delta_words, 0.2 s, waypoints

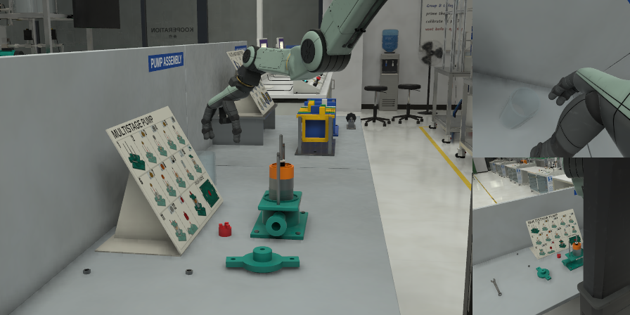R -46 296 1811, 0 100 0, -77 0 64, 92, tips 20 1 149, 31 112 150, 8 112 150, -13 48 80. Base. Camera 448, 0 20 98, 100 1 0

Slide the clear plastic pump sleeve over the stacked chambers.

R right 2 up 1 near 1 tipaway 0 close 1t500500500i500500500m500500500r500500500 B531500500
